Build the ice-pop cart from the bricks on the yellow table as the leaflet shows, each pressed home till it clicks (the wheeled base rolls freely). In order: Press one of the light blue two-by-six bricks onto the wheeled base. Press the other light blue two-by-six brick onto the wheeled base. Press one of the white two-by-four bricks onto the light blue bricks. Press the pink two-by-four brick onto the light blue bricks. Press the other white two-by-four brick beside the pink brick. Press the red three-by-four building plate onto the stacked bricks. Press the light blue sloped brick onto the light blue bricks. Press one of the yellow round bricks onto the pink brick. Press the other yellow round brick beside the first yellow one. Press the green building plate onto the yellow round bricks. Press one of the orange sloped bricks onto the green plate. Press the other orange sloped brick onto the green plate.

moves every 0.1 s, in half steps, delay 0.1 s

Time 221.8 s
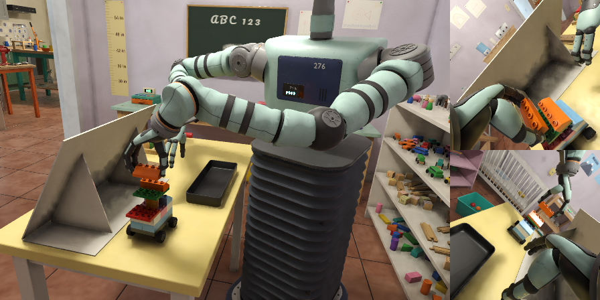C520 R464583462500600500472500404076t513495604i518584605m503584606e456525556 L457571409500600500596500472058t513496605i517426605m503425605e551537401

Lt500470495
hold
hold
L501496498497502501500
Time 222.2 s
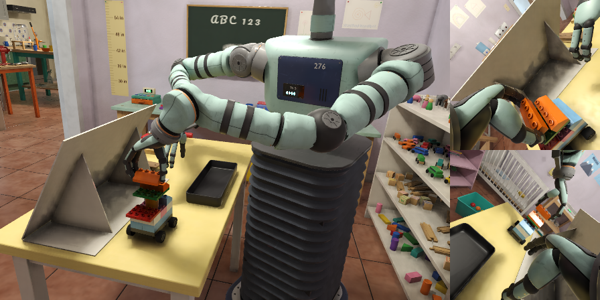C520 R465583462500600500472500404076t513495604i518584605m503584606e456525556 L457573409500600500596500472057t513496605i517426605m503425605e551538400

L500498496497504501500
L501508498
L503518499e499498502
L504520501e498496499
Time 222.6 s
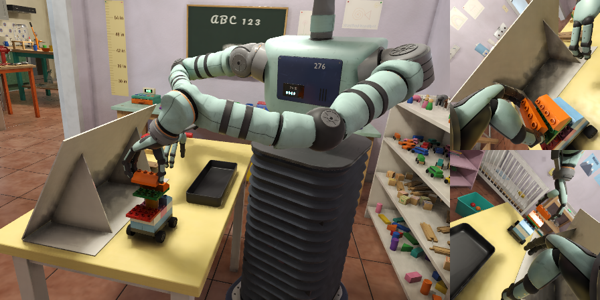C520 R464583462500600500472500404076t513495604i518584605m503584606e456525556 L456575409500600499596500471058t512496605i517426605m503425605e551537400

L504518501e498496499
L504514500
L504508501
hold
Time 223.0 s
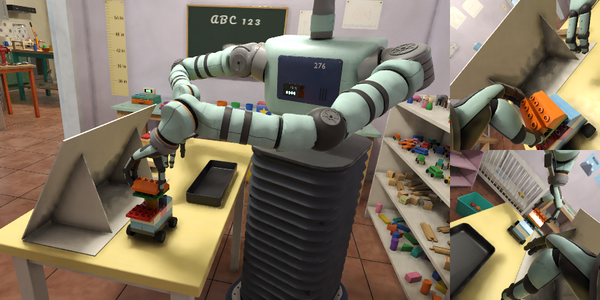C520 R464583462500600500472500404076t513495604i518584605m503584606e456525556 L456579409500600499596500471058t512496605i517426605m503425605e551537400

hold
hold
L504496501
L506498502500498500500
hold
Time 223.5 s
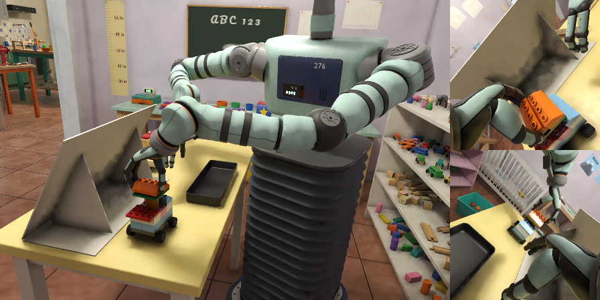C520 R464583462500600500472500404076t513495604i518584605m503584606e456525556 L456580409500600499596500471058t512496605i517426605m503425605e551538400

L504500501500498500500
hold
L502500501
L502504501
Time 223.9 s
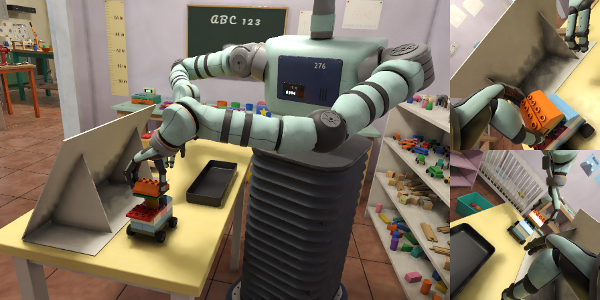C520 R465583462500600500472500404076t513495604i518584605m503584606e456525556 L456580409500600499596500472058t512496605i517426605m503425605e551538400

L504506501
hold
Lt503470496
hold
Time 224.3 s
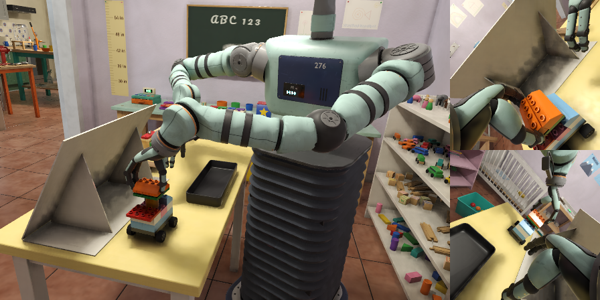C520 R465583462500600500472500404076t513495604i518584605m503584606e456525556 L456580409499600499596500472058t513496605i517426605m503426605e551538401

hold
L503510499t503463492i500524497m500513498
L503514499t503461492i500525497
L504520500m501513498
L503524499
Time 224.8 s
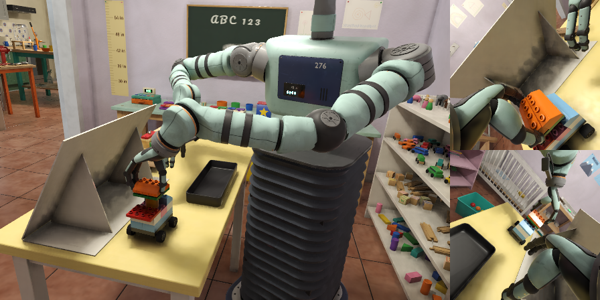C520 R465583463500600500472500404076t513495604i518584605m503584606e456525556 L456581410499600499596500472057t513496605i518426605m503426605e551538401

L503522499e498498499
L503522499e500496496
L503522497
L503522497
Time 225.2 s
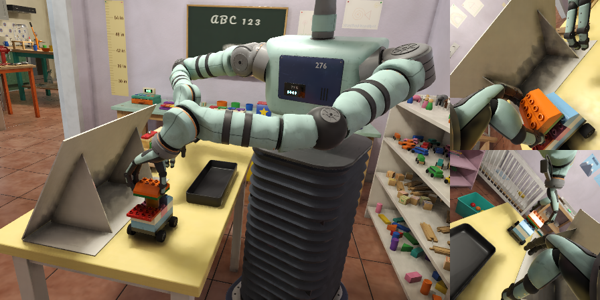C520 R465583463500600500472500404076t513495604i518584605m503584606e456525556 L456582410499600499596501472057t513496605i518427605m504426605e551537400

hold
hold
hold
L503510497499500497500t501477498i500514499m500507499
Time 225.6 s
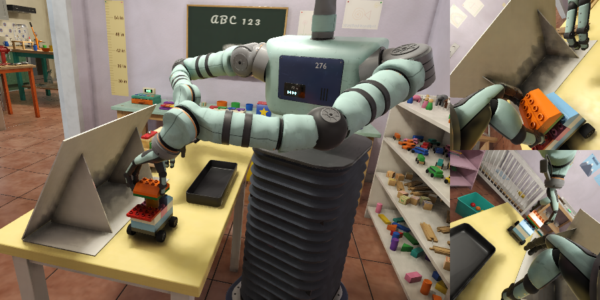C520 R465583463500600500472500404076t513495604i518584605m503584606e456525556 L456582410499600499596501472057t513496605i518427605m504426605e551537400

L503500497t500498500i500501500m500501500
L503500499t500501500i500499500m500499500
Lt500502500i500499500m500499500
L506498502t500501500i500498500m500498500
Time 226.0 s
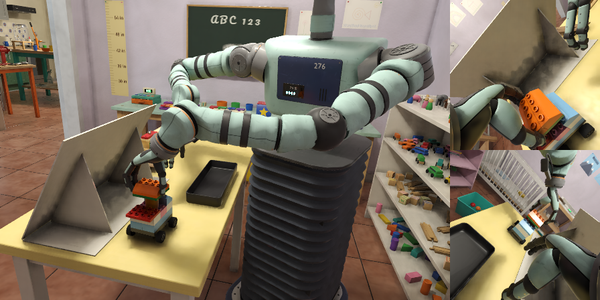C520 R464583462500600500472500404076t513495604i518584605m503584606e456525556 L456582409500600498596499472062t512499604i518425605m504425604e551537400

L506492502t500501500i500497500m500497500
L506470500t500506500i500492500m500492500
L511448493i500492500m500492501
L533446470i500495500m500495501
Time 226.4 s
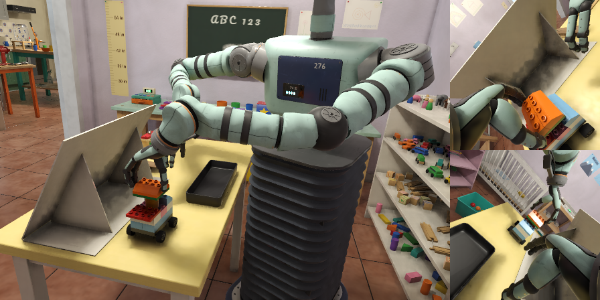C520 R464583462500600500472500404076t513495604i518584605m503584606e456525556 L457576408500600498596499472073t512504604i518418605m504418605e552535397

L560458444
L578480425502500501500
L585502417
L584520419
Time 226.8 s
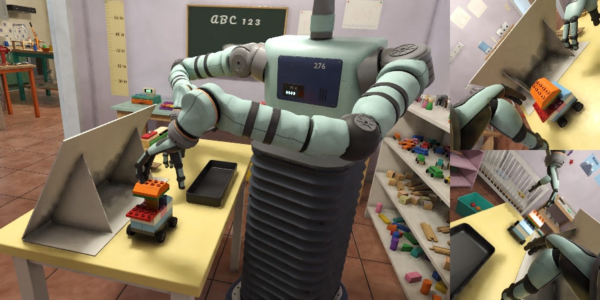C520 R465583462500600500472500404076t513495604i518584605m503584606e456525556 L472572394499600499596501472076t512506604i518416605m504417605e567538384

L577530427t500499500
L561536442503500499500
L544538457
L529536475501500498500
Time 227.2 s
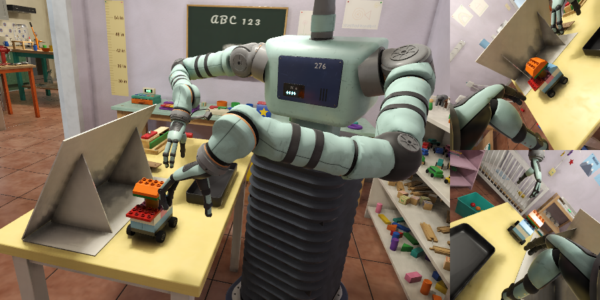C520 R465583462500600500472500404076t513495604i518584605m503584606e456525556 L485579380499600500596501472075t512505604i518416605m504417605e580544379

L515530489
L506516496
hold
hold
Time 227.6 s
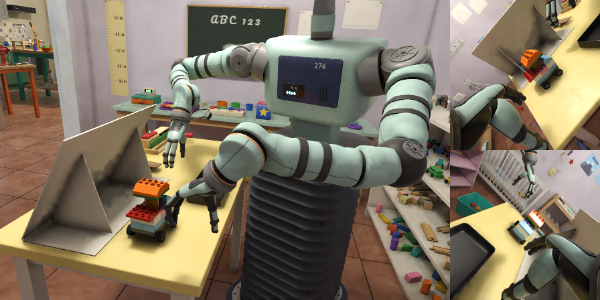C520 R465583462500600500472500404076t513495604i518584605m503584606e456525556 L487584379500600500596500472075t512505604i518416605m504417605e581545380

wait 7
L504498500
hold
hold
L502496501
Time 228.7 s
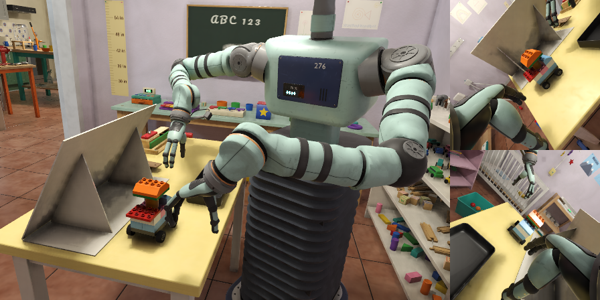C520 R465583462500600500472500404076t513495604i518584605m503584606e456525556 L487584379500600500596500472075t512505604i518416605m504417605e581545380

hold
hold
hold
hold
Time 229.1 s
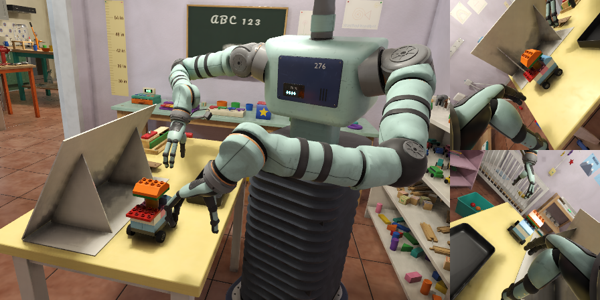C520 R465583462500600500472500404076t513495604i518584605m503584606e456525556 L487584379500600500596500472075t512505604i518416605m504417605e581545380

done
